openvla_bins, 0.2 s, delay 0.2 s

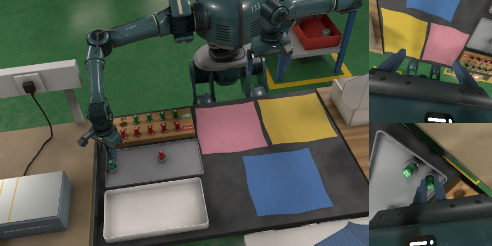R -269 111 1393, 7 69 72, -83 -36 43, 17. L 272 -173 1234, 7 69 72, -99 15 -5, 110. Base. Camera 1097, -7 -69 -72

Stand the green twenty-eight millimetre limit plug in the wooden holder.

127 122 122 128 128 128 24 128 128 128 128 128 128 255 128 128 128
